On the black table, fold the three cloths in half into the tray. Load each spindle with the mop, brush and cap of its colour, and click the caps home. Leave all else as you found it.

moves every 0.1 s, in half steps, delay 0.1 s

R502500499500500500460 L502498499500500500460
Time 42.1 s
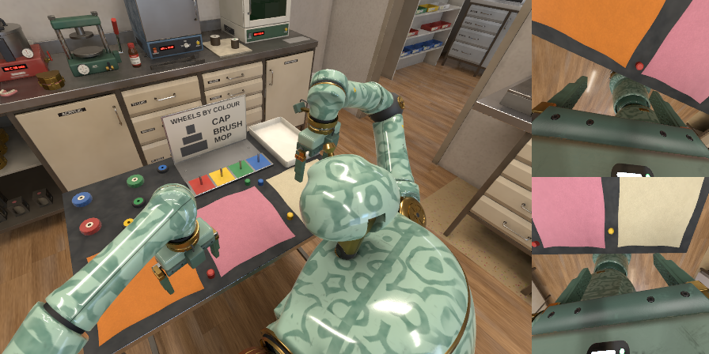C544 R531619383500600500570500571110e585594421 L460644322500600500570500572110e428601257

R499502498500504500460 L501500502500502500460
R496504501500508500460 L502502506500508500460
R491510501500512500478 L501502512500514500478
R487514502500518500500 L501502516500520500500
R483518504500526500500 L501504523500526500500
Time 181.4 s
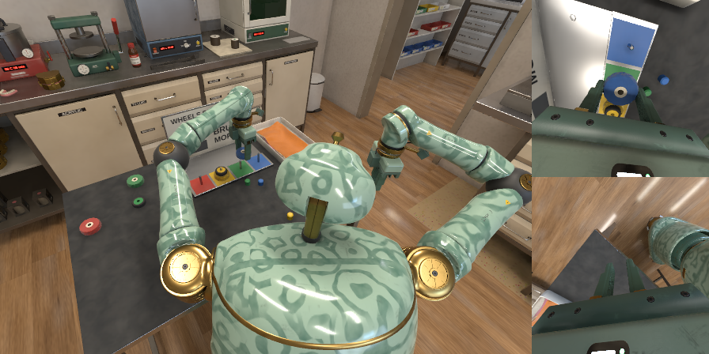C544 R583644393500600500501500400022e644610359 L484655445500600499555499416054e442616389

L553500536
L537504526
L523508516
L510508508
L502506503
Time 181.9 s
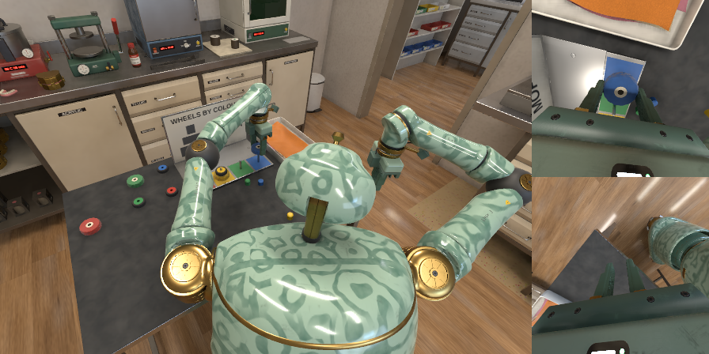C544 R583644393500600500501500400022e644610359 L494657452500600500555500416054e456617391

hold
L499500498
hold
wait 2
L499500496
L499504491
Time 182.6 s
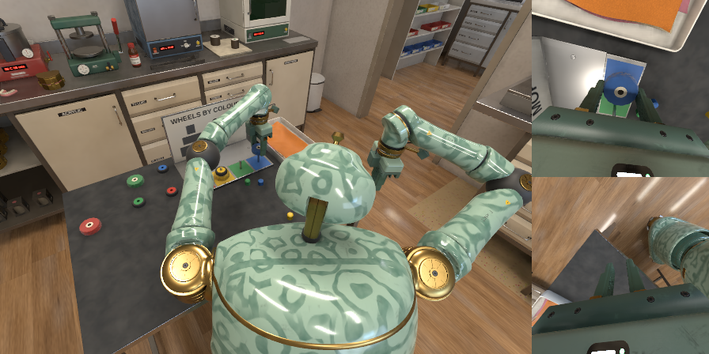C544 R583644393500600500501500400022e644610359 L494658452500600500555500416054e456618392

L499506491
L499506496
L499506498
L499506498
L501506497
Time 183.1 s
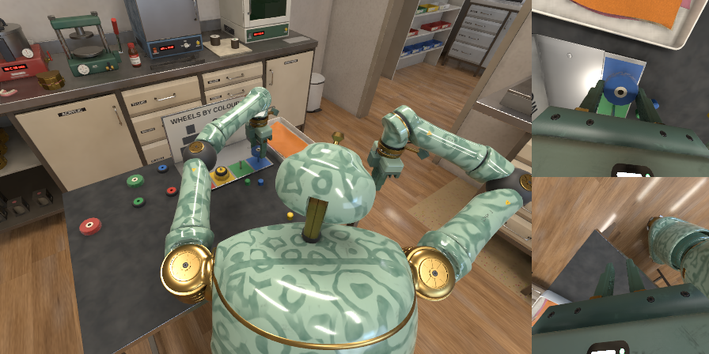C544 R583644393500600500501500400022e644610359 L493660451500600500555500416054e454619392

L502508499
L500508500
L500508500
L499508498
L499510498
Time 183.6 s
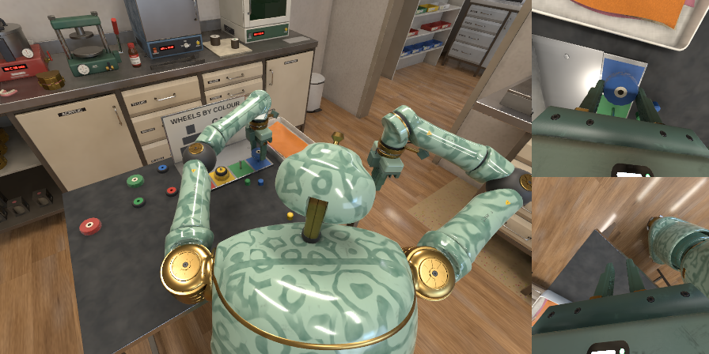C544 R583644393500600500501500400022e644610359 L494662451500600500555500416054e453620392

L499510498
L502508499
L502508499
L499508498
L499510498
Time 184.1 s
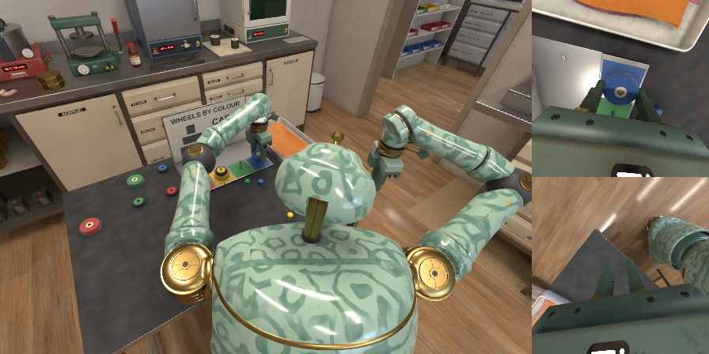C544 R583644393500600500501500400022e644610359 L494665451500600500555500416054e452622392

L500508500
L502508499
L502508499
L499510498
L499510498
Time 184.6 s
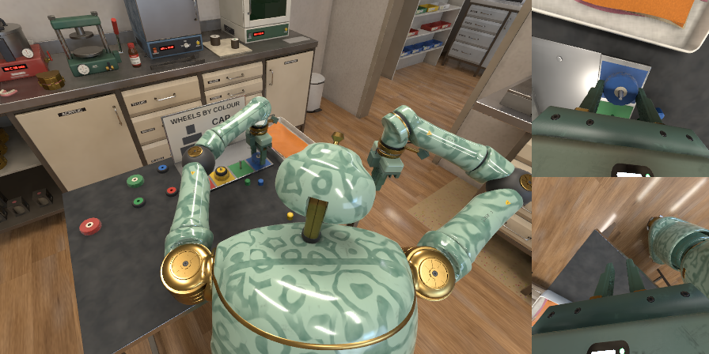C544 R583644393500600500501500400022e644610359 L494668451500600500555500416054e452624392

L500508500
L502506499
L502504499
hold
hold
L500500500500498500511
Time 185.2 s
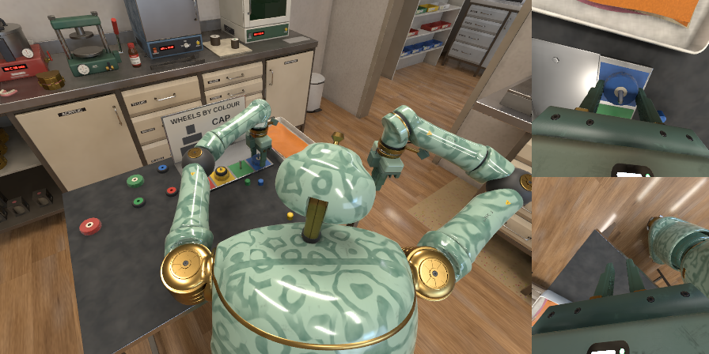C544 R583644393500600500501500400022e644610359 L494670451500600500555500416054e452625392

hold
hold
hold
L499492498
L499478498
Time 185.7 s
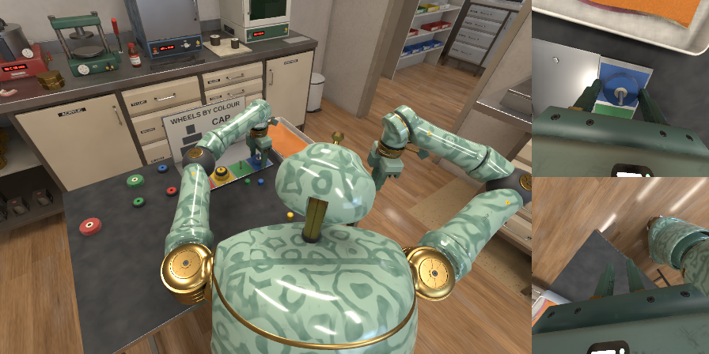C544 R583644393500600500501500400022e644610359 L494670451500600500556500417065e452624392

L498462497
L494448494
L474452483
L446468466
L425484454
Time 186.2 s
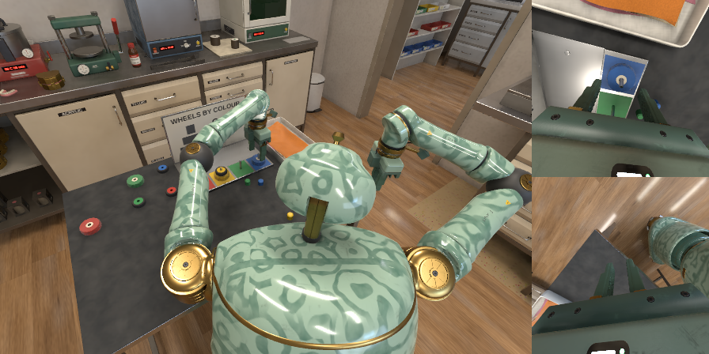C544 R584644393500600500501500400022e644610359 L490659448500600500556500417065e445618390

L419494448
L420498445
L421500447
L419500448501500497500
L419500448503500493500
